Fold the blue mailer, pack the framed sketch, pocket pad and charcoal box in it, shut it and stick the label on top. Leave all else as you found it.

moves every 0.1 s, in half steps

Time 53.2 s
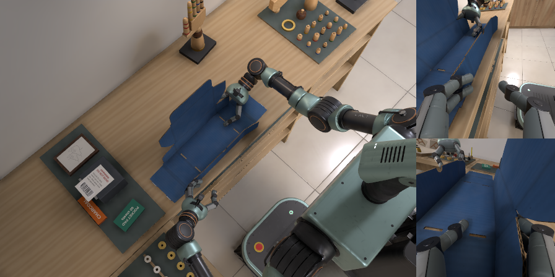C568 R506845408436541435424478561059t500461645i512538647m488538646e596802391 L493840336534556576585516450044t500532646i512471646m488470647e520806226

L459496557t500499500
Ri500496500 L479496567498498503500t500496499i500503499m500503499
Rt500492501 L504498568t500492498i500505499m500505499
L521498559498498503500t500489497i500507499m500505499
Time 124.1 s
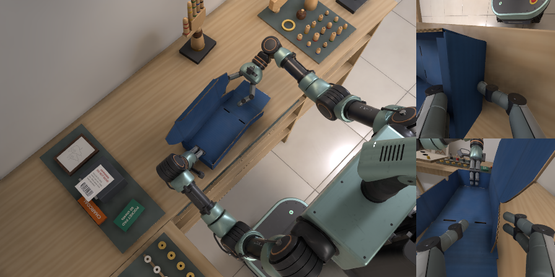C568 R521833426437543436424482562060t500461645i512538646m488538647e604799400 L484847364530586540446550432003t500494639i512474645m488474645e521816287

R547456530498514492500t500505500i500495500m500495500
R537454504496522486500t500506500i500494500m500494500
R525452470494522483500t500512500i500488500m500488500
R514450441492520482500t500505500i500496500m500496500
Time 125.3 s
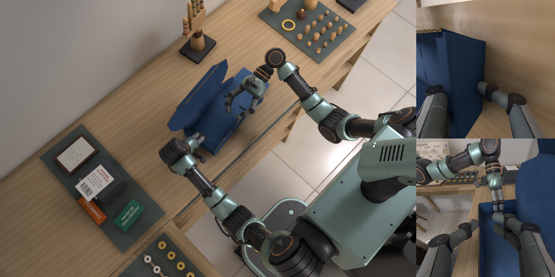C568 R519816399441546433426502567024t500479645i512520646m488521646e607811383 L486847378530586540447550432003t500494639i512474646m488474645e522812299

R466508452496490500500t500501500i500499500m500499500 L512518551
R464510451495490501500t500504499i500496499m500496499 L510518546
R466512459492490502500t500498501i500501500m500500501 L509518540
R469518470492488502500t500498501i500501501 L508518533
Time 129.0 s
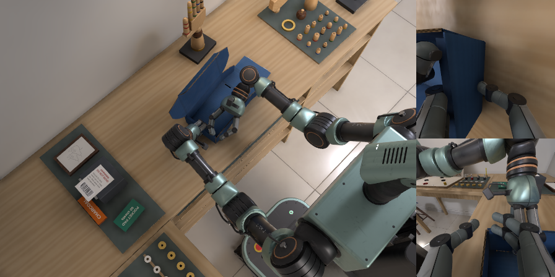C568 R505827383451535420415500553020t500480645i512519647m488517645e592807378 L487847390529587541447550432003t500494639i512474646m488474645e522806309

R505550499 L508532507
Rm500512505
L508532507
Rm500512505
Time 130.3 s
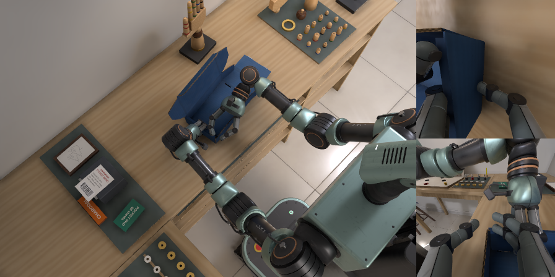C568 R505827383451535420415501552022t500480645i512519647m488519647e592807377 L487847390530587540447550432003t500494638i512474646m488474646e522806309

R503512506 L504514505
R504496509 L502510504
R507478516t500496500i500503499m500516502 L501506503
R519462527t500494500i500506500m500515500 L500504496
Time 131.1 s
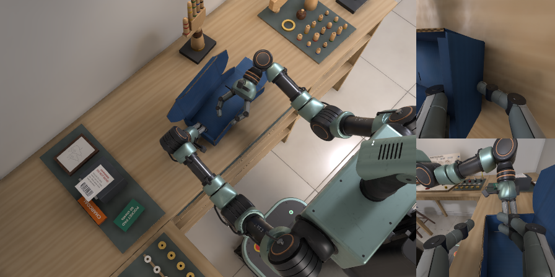C568 R514818397445535424420504560042t500471646i512529647m488530647e600808384 L486847387531587539446550432003t500494639i512474646m488474646e522807306

R538490557500520507500 L493506465498504499500
R538494553500520507500 L492506463497504501500
R539494551499520506500t500496500i500504500m500503500 L491506460497504501500
R537498547499518506500t500494500i500506500m500506500 L489506459498504499500
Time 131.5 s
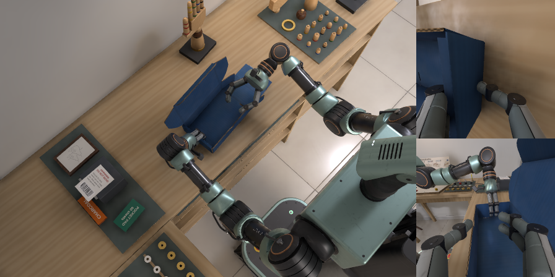C568 R522816409433532433429500571047t500468646i512531647m488532647e612810389 L484847380531587538444549433003t500494639i512474646m488474646e520810302

R535502546500516504500t500494500 L489506459500504500500
R534510548501512503500 L490506457500504500500
R532514549501508503500 L490506457498506499500
R528522551504504505500 L489506459498506499500
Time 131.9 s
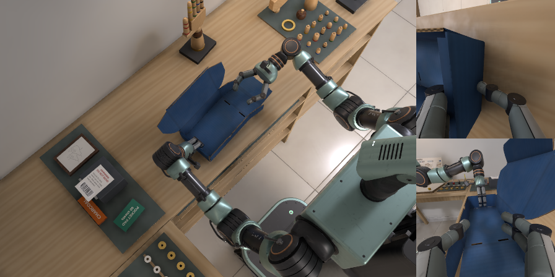C568 R529819420427531439435498576055t500463646i512535647m488536647e621809394 L482847372533587537442549436003t500494639i512474646m488474646e518811296

R524528549510500506500t500498500i500503500m500502500 L491506460
R515532537517496510500 L491506460498504499500
R505534524524492514500 L492506463498504499500
R496532511529490517500 L491506464500504500500
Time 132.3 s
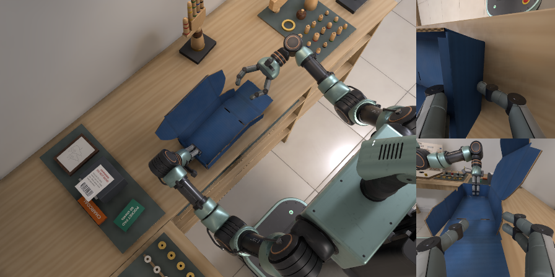C568 R531826428427533440433482572059t500461645i512538647m488537647e622807398 L480847365534587536440550437003t500494639i512474646m488474646e516813290

R491530504529492517500 L492506470
R482532492526492515500 L495506474497502501500
R472530481519494511500 L496504479497502501500
R464526474510496506500 L497506485
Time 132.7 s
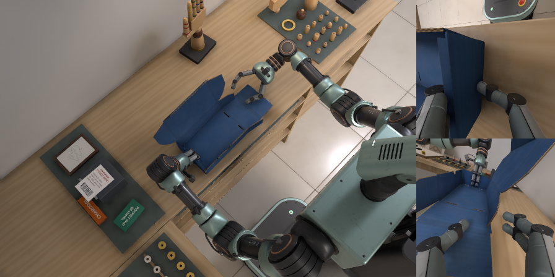C568 R527833426426535442432463564059t500461645i512538647m488538647e618807397 L479847361534587536439549438003t500494639i512474646m488474646e515813286

R464520470
R477510480503500499500
hold
hold
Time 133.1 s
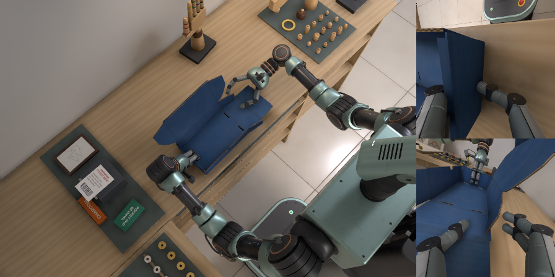C568 R523835423427536442432462563059t500461645i512538647m488538647e615808394 L479847361534587536439549438003t500493639i512474646m488474646e515813286

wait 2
R500498496
hold
R500496496
R500496496
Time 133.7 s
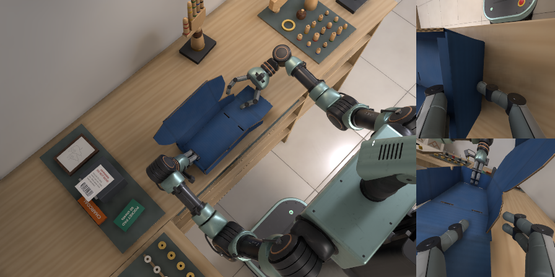C568 R523835423427536442432462563059t500461645i512538647m488538647e615808394 L479847361534587536439549438003t500493639i512474646m488474646e515813286

hold
hold
R480500486
R461502475
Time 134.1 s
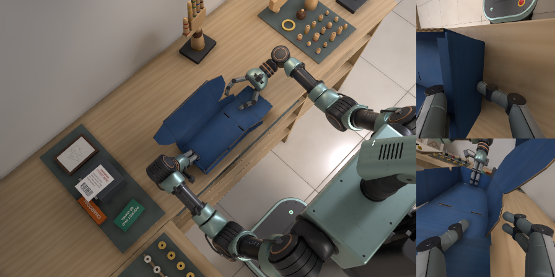C568 R520835421427535442432463563059t500461645i512538647m488538647e614808393 L479847361534587536439549438003t500494639i512474646m488474646e515813286

R455504466
R459506464
R461510463
R469514463
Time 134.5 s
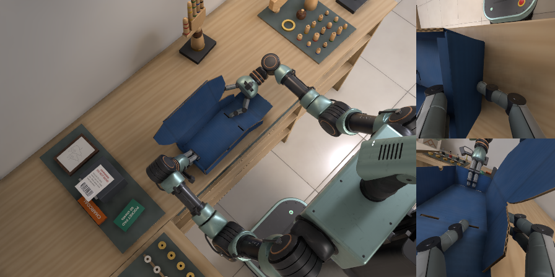C568 R511837413427535442432463563059t500461645i512538647m488538647e608809388 L479847361534587536439549438003t500493639i512474646m488474646e515813286

R482520471
R493528477
R500530484t500499500
R502530489
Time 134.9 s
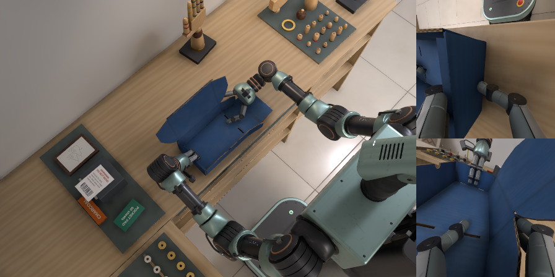C568 R510841410427535442432462563058t500463645i512538647m488538647e606810385 L479847361533588535438548438003t500494639i512474645m488474645e515813286

R501528494 Li500513497m500514497
R503524495t500496501
R503524495t500495501i500499500 L499508495
R502530497t500493501i500498500
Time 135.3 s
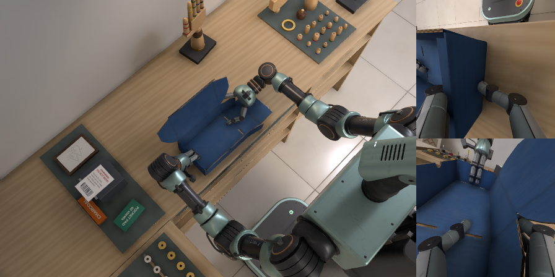C568 R510844409427534441432463563056t500466645i512540647m488538647e606810385 L479846361532588534438547437003t500495639i512475645m488474645e515813287

R502530497i500497500
Rt500490502i500496500
Rt500489502
Rt500487502i500495500
Rt500486502 Lt500492496i500509498m500510498
Rt500485502i500494500 Lt500497498i500503499m500503499
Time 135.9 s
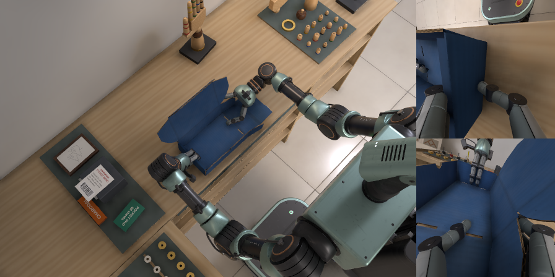C568 R510844409427534441432464564055t500466645i512540647m488538647e605809386 L479846361532588534438547437004t500495639i512475645m488474646e515813287

Rt500494502i500498500m500499500 L499506497t500501500i500499500m500499500
Rt500492501i500493499m500498499 L501506498t500502500i500498500m500498500
R503530495i500492499 L500504500
Rt500490502i500491499m500499500 L500504500
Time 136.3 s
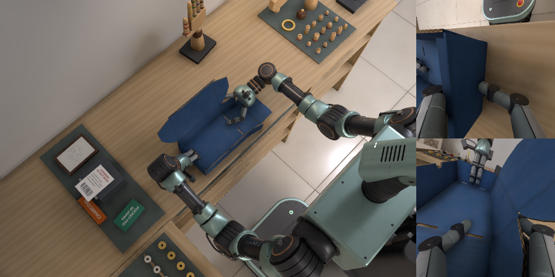C568 R510844409427534441432464564053t500467644i512540647m488536646e605810386 L479847361533588535438548437009t500497638i512471645m488470646e515813287

R503530495i500490499 Lt500501501m500502500
Rt500489502 Li500502500
Rt500488502i500489499
Rt500487502i500488499 Li500503499m500503499
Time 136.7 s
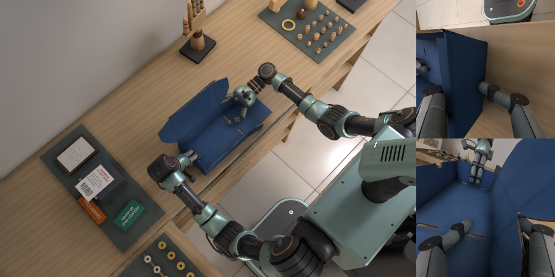C568 R510844409427534441432464564053t500467644i512539647m488536647e605810386 L479847361534587535439549438010t500497638i512470646m488470646e515813287

Rt500486503i500488499
Rt500485502i500487498 Li500504499m500504499
Rt500485502
Rt500493502i500494499 Lt500501502
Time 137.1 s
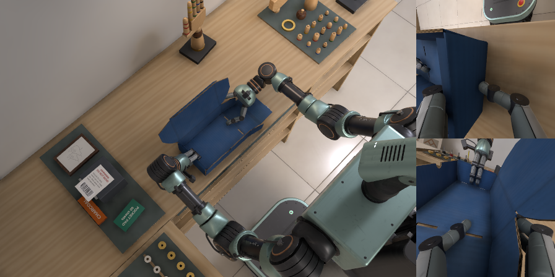C568 R510844409427534441432464563053t500466645i512537647m488536647e605810386 L479847361534587535439549438009t500497638i512472645m488471645e515813287

Rt500501500i500496499m500497499
R504532493t500506499i500494499m500494499 Lm500504500
R503530495t500506499m500494499 Lt500501501i500504500
Rt500503500 Lt500509505i500502501m500502501
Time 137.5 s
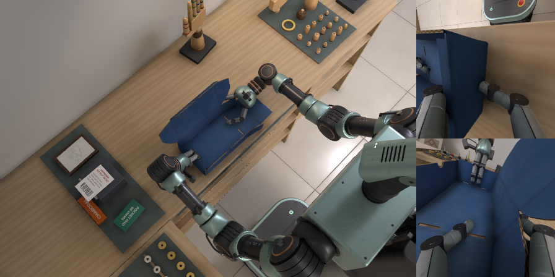C568 R511845408427534441432464564047t500472643i512541646m488532646e606810385 L479846361534587535439549438009t500498640i512472645m488471646e515813287

Rt500500501i500492500m500499500 Lt500500501i500507499m500508499
Rt500497501i500493500m500500501 Lt500491495i500513497m500514497
Rt500496502i500494500m500501501 Lt500484490i500514497m500514497
Rt500495502m500501500 Lt500483489i500512497m500513497
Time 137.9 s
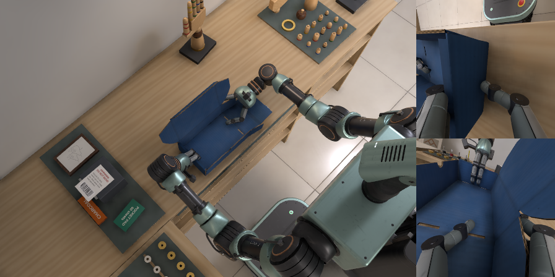C568 R511845408427534441432464564047t500473643i512541647m488533647e606810385 L480846361534587535439549438006t500500641i512477645m488476645e515813287

Ri500495500m500501500 Li500511498m500511498
Rt500494502m500502500 Lt500484490
hold
hold
Ri500496500 L498508499
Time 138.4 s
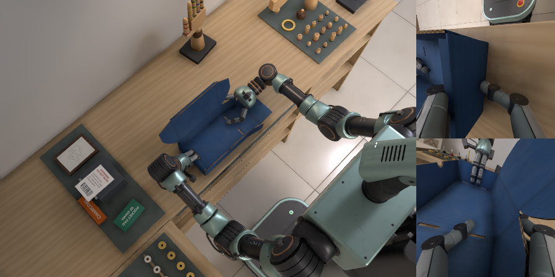C568 R511845408427534441432464564048t500473644i512541647m488534647e606810385 L480846361533588535438548438006t500499641i512477645m488476645e515813287

Rt500493502 L500512500
L502516501
L503520502
L505524503
